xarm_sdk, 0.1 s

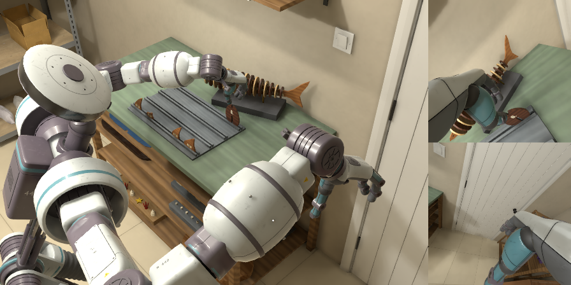R 616 -560 516, 0 0 -100, 100 0 0, 119, tips 21 -14 152, 30 130 154, 6 130 155. L 792 366 154, 2 19 -98, -96 -26 -6, 31, tips 22 -32 153, 30 -84 154, 6 -84 155. Base. Camera 57 -1144 1360, 29 70 -65, 91 -41 -3
right.set_servo_cartesian([616.0, -560.2, 515.9, -180.0, 0.0, 90.0])
right.set_gripper_position(850)
right.move_thumb(21.3, -13.6, 151.9)
right.move_index(30.0, 129.6, 153.6)
right.move_middle(5.7, 130.3, 154.5)
left.set_servo_cartesian([792.4, 365.6, 154.5, -176.3, 10.2, -74.5])
left.set_gripper_position(222)
left.move_thumb(21.6, -32.1, 152.9)
left.move_index(29.6, -83.5, 154.2)
left.move_middle(6.0, -83.7, 154.7)
base.move(0.0, 0.0, 0.0)

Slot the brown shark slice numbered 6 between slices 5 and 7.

right.set_servo_cartesian([615.9, -559.8, 516.2, -180.0, 0.0, 90.0])
left.set_servo_cartesian([787.1, 357.0, 145.5, -176.6, 10.6, -73.2])
left.move_thumb(21.6, -32.2, 153.0)
left.move_index(29.6, -83.6, 154.1)
left.move_middle(6.0, -83.8, 154.6)
base.move(-0.1, -0.1, 0.0)
